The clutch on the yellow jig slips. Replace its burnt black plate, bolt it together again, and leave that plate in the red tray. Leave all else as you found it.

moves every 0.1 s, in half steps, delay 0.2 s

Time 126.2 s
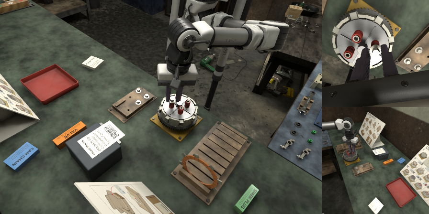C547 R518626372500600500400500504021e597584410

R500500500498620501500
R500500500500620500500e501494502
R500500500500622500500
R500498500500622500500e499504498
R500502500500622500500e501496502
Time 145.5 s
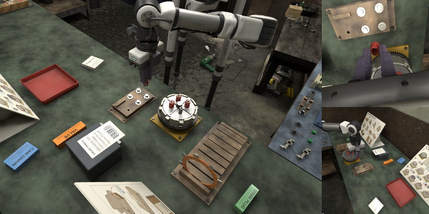C547 R494623391501600500564500577016e582578406

R487576510
R497556503
R500534500500500500510
R502514499500500500508
R500504500
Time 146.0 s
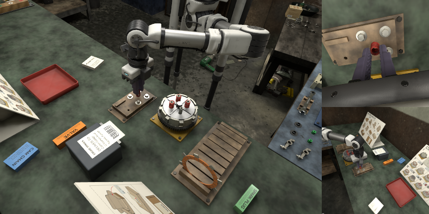C547 R489642396500600500564500577016e578586402

hold
hold
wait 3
R500488500
R500474500
R506448498
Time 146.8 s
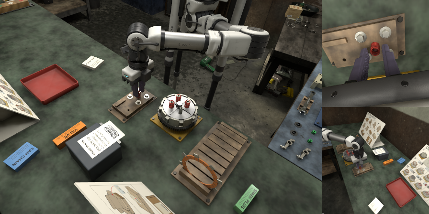C547 R489643396500600500564500577024e578587401

R515428494
R537422484
R558430473
R580454463
R591478458
